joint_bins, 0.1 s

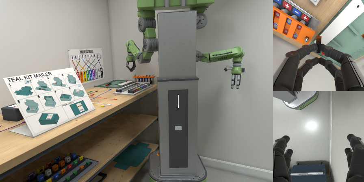R joints 98 -47 71 75 138 122 68, 40 -479 37, 0 0 -100, 89 -46 0, 126, tips 18 -74 147, 18 74 147, -18 74 147, -18 -74 147. L joints 26 -22 66 75 50 -129 -55, 474 373 152, 26 6 -96, -23 97 0, 1, tips 18 8 147, 18 -9 147, -18 -4 146, -18 7 146. Torso joints 808. Base. Camera -1508 200 370, 97 6 -22, 5 -100 -5

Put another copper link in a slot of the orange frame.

128 128 128 128 128 128 128 255 128 128 128 128 128 128 128 128 128 128 128 128 122 123 130 132 132 126 121 0 128 128 128 128 128 128 128 128 128 128 128 128 128 128 128 128
